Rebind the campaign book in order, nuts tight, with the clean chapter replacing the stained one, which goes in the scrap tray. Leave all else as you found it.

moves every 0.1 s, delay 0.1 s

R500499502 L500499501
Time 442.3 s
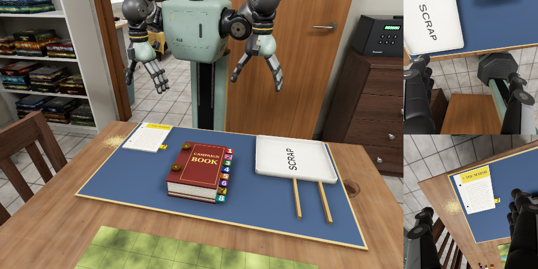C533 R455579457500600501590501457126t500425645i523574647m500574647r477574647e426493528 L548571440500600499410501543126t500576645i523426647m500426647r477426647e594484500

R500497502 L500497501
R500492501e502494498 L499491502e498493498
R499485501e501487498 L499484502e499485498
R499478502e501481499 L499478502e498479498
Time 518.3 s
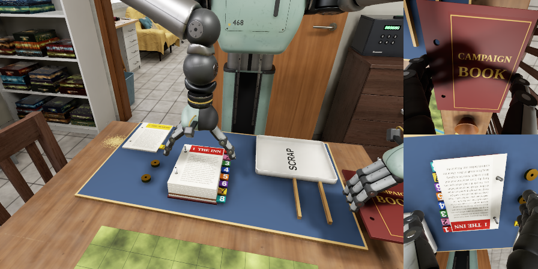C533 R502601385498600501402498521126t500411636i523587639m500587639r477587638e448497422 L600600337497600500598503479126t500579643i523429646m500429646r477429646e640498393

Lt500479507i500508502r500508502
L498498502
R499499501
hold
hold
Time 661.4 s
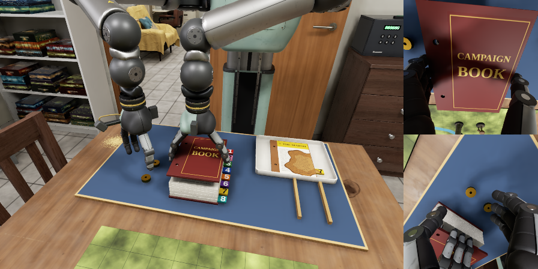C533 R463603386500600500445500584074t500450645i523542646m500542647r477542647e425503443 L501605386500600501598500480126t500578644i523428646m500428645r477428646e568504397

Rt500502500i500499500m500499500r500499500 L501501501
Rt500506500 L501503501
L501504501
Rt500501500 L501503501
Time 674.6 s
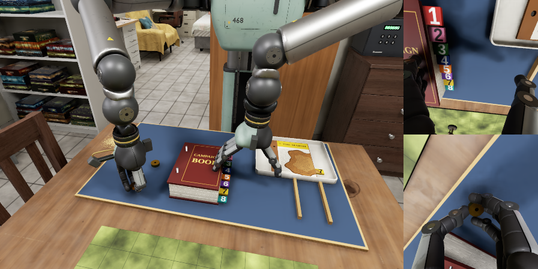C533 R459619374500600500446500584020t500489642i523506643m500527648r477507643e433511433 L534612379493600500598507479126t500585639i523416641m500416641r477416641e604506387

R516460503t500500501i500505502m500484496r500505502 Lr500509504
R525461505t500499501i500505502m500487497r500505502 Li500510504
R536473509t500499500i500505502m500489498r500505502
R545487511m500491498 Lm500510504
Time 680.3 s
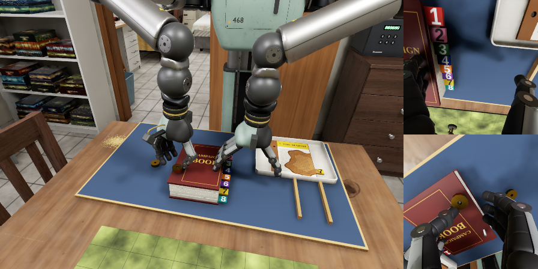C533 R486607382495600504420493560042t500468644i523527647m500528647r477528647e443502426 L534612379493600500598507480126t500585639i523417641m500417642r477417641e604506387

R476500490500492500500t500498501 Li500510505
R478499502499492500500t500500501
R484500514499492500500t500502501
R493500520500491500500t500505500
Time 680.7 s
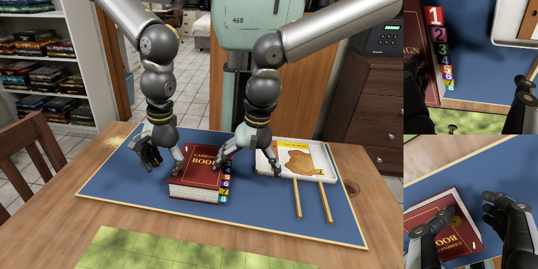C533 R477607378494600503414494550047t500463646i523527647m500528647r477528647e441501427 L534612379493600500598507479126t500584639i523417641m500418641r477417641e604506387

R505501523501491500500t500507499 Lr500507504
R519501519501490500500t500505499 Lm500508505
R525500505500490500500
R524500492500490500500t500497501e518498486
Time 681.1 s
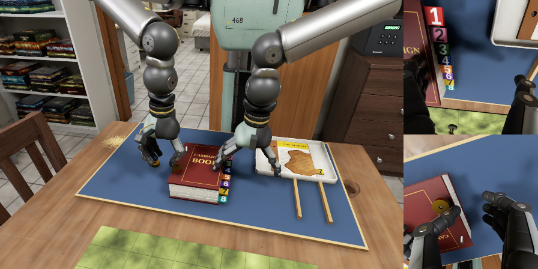C533 R479607386494600502408493539036t500475644i523527647m500528647r477528647e437500430 L534611379493600500598506479126t500584639i523417642m500418641r477417642e604506387

R517500480500491500500t500494502e522497484
R507500472500491500500t500491502
R493499469498492500500t500491502
R481500480499493500500 Lm500509504
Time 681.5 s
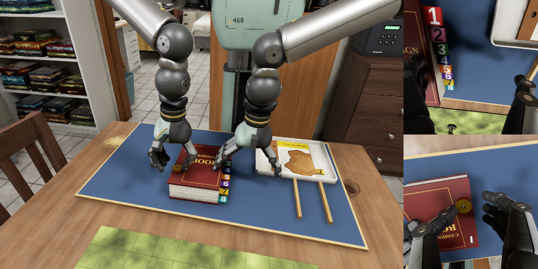C533 R484607378494600502403493524043t500468645i523527647m500528647r477528647e444499425 L534612379493600500598507480126t500584639i523416641m500416641r477417641e604506387

R477500494500493500500 Li500511505
R478500506500492501500t500504500 Lm500510504
R486500517500491501500t500506499
R496500523501491500500t500507499 Li500512505
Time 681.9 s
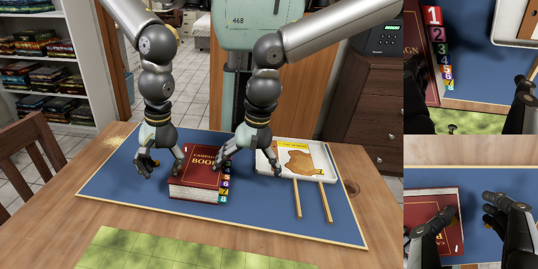C533 R477607375493600500401493515046t500464646i523527647m500528647r477528647e442498426 L534612379493600500598507479126t500584639i523416641m500416641r477417641e604506387

R509501525502490500500t500506499 Lr500509504
R521500517501489500500
R526500501500490500500t500494501 Lm500510504
R525501487500490500500t500490502
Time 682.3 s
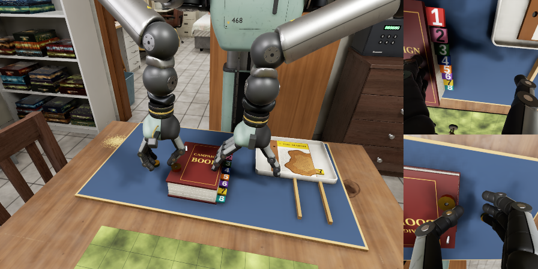C533 R478607383493600500400493501030t500481643i523527647m500528647r477528647e439497429 L534611379494600500598506479126t500584639i523418642m500417641r477417641e604506387

R520500474499490499500t500485504 Lm500509504r500508503
R511500469499491499500t500480505
R499500470499492499500t500476505 Li500509504
R491500476498492499500t500473505 Li500508504m500505503r500503502
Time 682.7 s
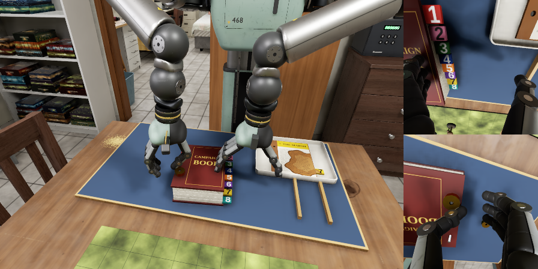C533 R481607378492600501401492488026t500485641i523527647m500528647r477528647e445497425 L535611378493600499598506481126t500584639i523419642m500420642r477421643e604506387

R487502492499492499500t500471505 Li500507503r500502501
R487503508500492500500t500474504 Lm500504502r500502501
R494503519500492500500t500479502 Lr500502501
R504501521500491500500t500484501 Li500508504m500505503r500502502
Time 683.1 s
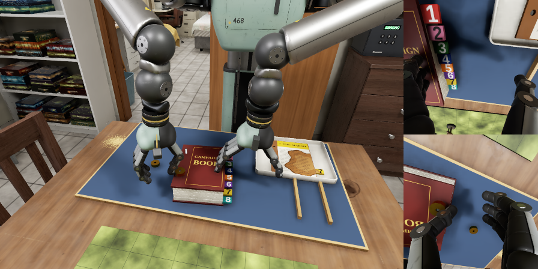C533 R476606373494600499403493475043t500468645i523527647m500528647r477528647e443496426 L535612378493600500598507480126t500584639i523418642m500419642r477420642e605506387

R515500517500491501500t500490500 Lm500504503r500501502
R520500507500491501500t500508500
R522500495500491500500t500515499e516497489 Lm500504502r500501501
R520501491500493500500t500515499 Li500508504r500501501
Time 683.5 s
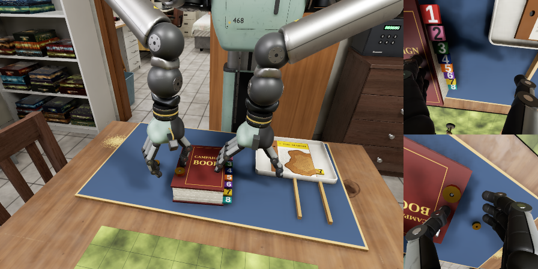C533 R481607379494600497408493461053t500458646i523527647m500528647r477528647e442495427 L535611378493600499598507481126t500584639i523417641m500418642r477418642e605506387

R517501497 Lr500501500
R512502503
R505501504 Lr500501500
Lm500504502r500500501
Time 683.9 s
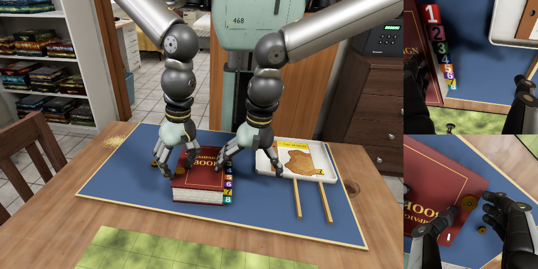C533 R488607378493600497410493457040t500470645i523527647m500528647r477528647e447495423 L535611378493600499598507481126t500584639i523417641m500418642r477418642e605506387

hold
Li500509504
R500499500 Lr500499500
R500495500
R500489499
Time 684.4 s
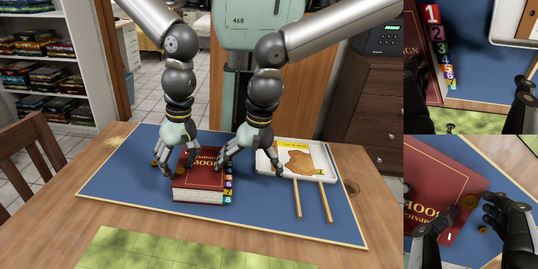C533 R488607378494600497410493457040t500470645i523527647m500528647r477528647e447495424 L535611378493600499598507481126t500585639i523417641m500417642r477418642e605506387

R501484498
R503484496 Lr500499499
R505490494
R505495494
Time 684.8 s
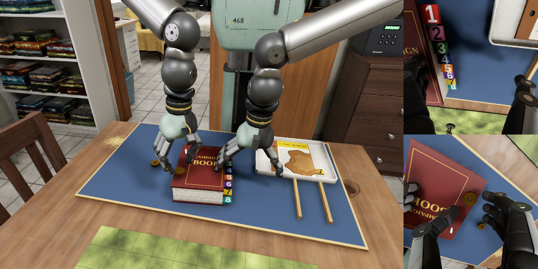C533 R489601377494600497410493457040t500470645i523527647m500528647r477528647e447491424 L535611378493600499598507481126t500585639i523417641m500417642r477418642e605506387

Lm500504501
Li500510504
Lm500504502r500499500
hold
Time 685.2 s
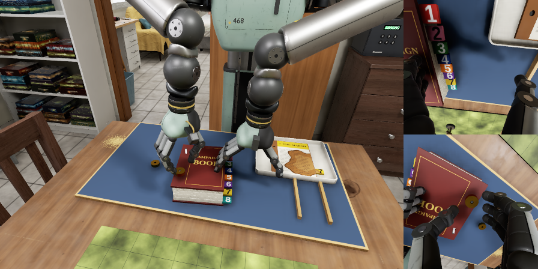C533 R490600375494600497410493457040t500470645i523527647m500528647r477528647e449491423 L535612378493600500598506481126t500585639i523417641m500417641r477418641e604506387

hold
R499502500500497500500 Lr500498499
R498505499499494500500
R498510499499494501500 Lr500498500
R498513500500495501500
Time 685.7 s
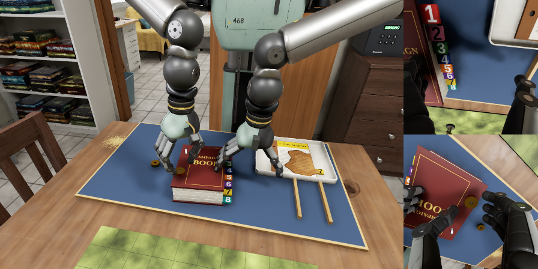C533 R490601375494600496412493453040t500470645i523527647m500528647r477528647e449491423 L535612378493600500598506481126t500585639i523416641m500417641r477417641e604506387

R499514501500497500500 Li500511505m500504503
R499512501
R499507500
hold
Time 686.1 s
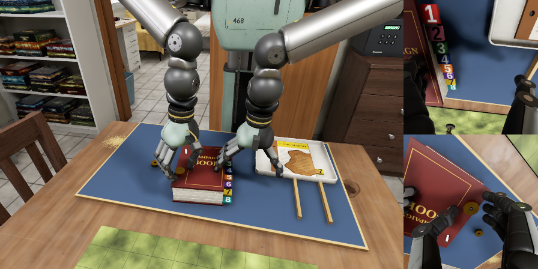C533 R489607375493600496414492449040t500470645i523527647m500528647r477528647e449494422 L535612378493600500598506481126t500585639i523417641m500417641r477416641e605506387

Lr500500499
hold
R498500500 Li500511506
R495499498
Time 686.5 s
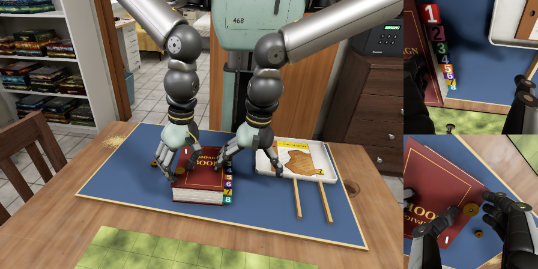C533 R489607375493600496414492449040t500470645i523527647m500528647r477528647e449495422 L535612378493600500598506481126t500585639i523417641m500417641r477417641e604506387

R492499494 Lr500500501
R494499487
R495499481
R489499481500500501500t500503499 Li500512505
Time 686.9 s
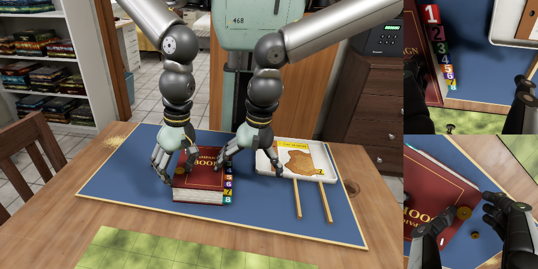C533 R487607371494600496414492449043t500467646i523527647m500528647r477528647e450495422 L535611378493600500598506480126t500585639i523416641m500417642r477416641e605506387

R480500487t500505499 Lm500505502
R476501499t500506499
R477501512t500507499 Lr500501500
R486501524t500504499 Lr500502501
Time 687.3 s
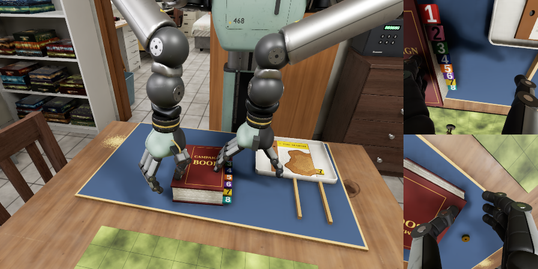C533 R480607366493600496414491450039t500472645i523527647m500528647r477528647e450495422 L535612378493600500598507480126t500585639i523416641m500417641r477416641e604506387

R499500526
R512500520500499500500t500497501 Li500512505
R520500510t500496501
R523500497t500495501
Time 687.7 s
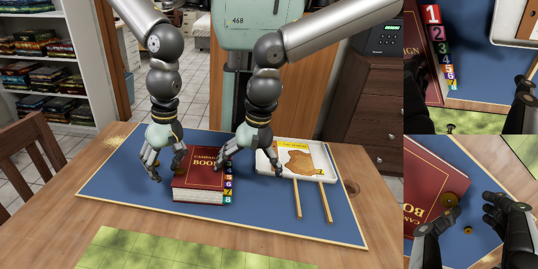C533 R481607376493600496414491449035t500475644i523527647m500528647r477528647e444494426 L535611379493600500598506480126t500585639i523418642m500418642r477418642e604506387

R521500486t500494501 Li500511505m500503502
R511499476t500496501
R497500475
R485500482 Li500511505m500503502
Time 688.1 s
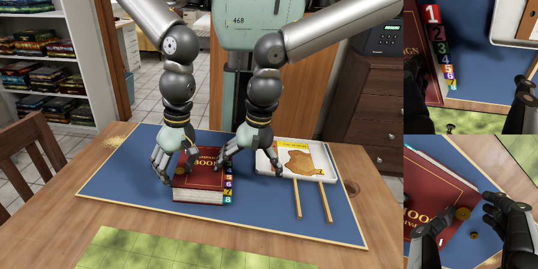C533 R487607370493600496415492448045t500466646i523527647m500528647r477528647e450495421 L535612378493600500598507481126t500585639i523417641m500417641r477417641e604506387

R477499492t500505499
R475499506t500506499
R480500519t500507499e485495510
R492501527
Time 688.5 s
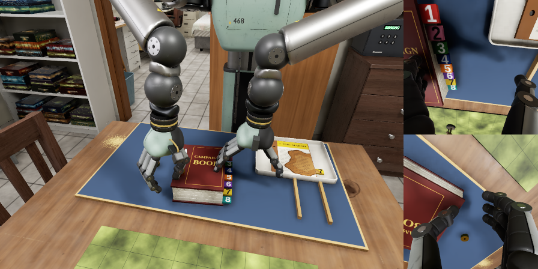C533 R479607367493600495414491450038t500473644i523527647m500528647r477528647e449495422 L535612378493600500598507480126t500585639i523416641m500417641r477416641e605506387

R505501525 Li500512506
R517501515t500496501 Lm500504502
R523500503t500495501
R522500491t500495501
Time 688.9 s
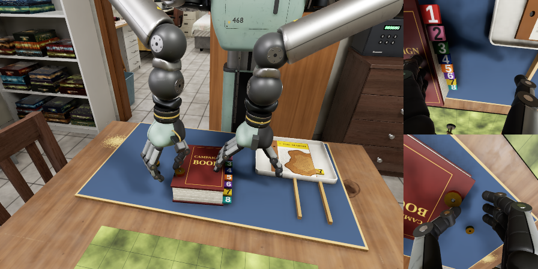C533 R482607376493600496415492449036t500474644i523527647m500528647r477528647e445494425 L535611379493600500598506480126t500585639i523417642m500418642r477417641e604506387

R517499480 Lm500503502
R503499475t500499500
R489500477 Li500512505
R479500488t500502499
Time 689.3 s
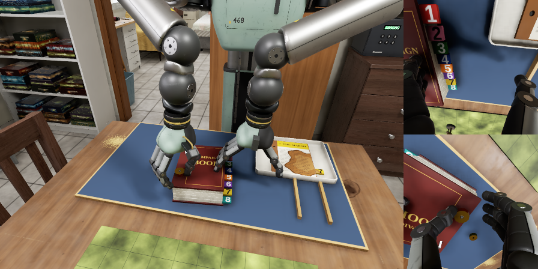C533 R487607368493600496415492449044t500467646i523527647m500528647r477528647e452495421 L535612378493600500598507480126t500585639i523416641m500417641r477416641e604506387

R475500500t500503499 Lm500504502
R477499513t500504499
R485501524t500503500 Lr500502501
R499501527
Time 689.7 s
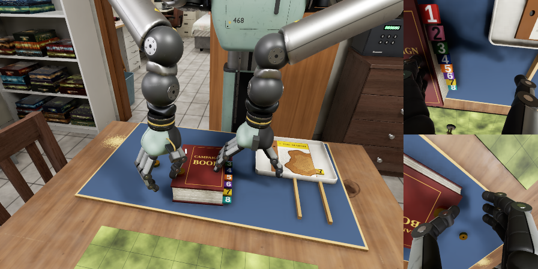C533 R478607369493600496414492449038t500473644i523527647m500528647r477528647e448495423 L535612378493600500598507480126t500585639i523417641m500417641r477417641e605506387

R512500522
R522500510t500497501
R526500498
R520500485t500497501
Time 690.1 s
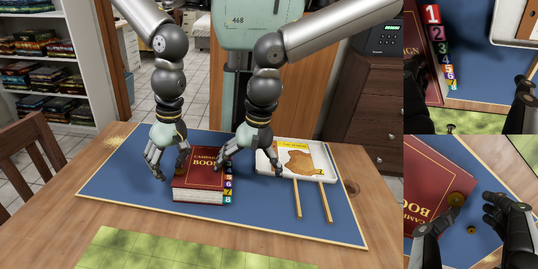C533 R483607376493600496415492449039t500472645i523527647m500528647r477528647e445494425 L535611379493600500598506480126t500585639i523417642m500418642r477417641e604506387

R512499475t500498500
R496500475
R483499481t500502499 Li500512505
R476500494t500503500 Lm500503502
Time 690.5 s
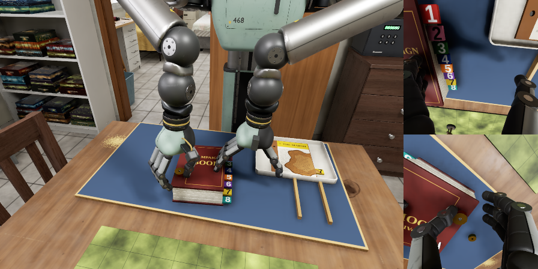C533 R486607367493600496415492449043t500468645i523527647m500528647r477528647e452495420 L535612378493600500598507480126t500585639i523417641m500417641r477417641e604506387

R475500506t500503500 Li500512505
R481500519
R491501528t500501500
R507500525t500498500e494496505
